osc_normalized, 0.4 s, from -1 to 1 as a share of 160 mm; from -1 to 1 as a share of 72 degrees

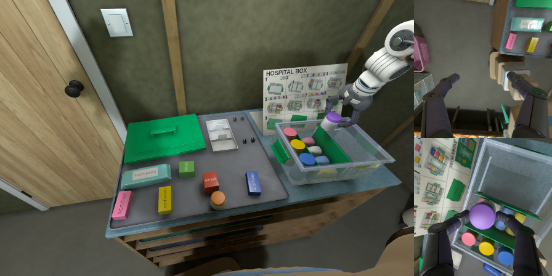R 420 -629 195, 24 -17 -96, -97 -12 -22, 45, tips 0 -31 146, 0 31 146. L 368 348 385, 0 0 -100, 0 -100 0, 91, tips 0 54 146, 0 -53 147. Base. Head -18 46. Camera 96 -26 600, 66 -21 -72, -31 -95 0

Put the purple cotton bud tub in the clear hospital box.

[-0.032, -0.267, -0.041, -0.008, -0.025, -0.204, 0.52, 0.000, 0.000, 0.000, 0.000, 0.000, 0.000, 0.000, 0.000, 0.000, 0.000, 0.000, 0.000, -0.45, 0.000, 0.000, 0.000, 0.000, 0.000, 0.000, 0.000, 0.000, 0.000, 0.000, 0.000]
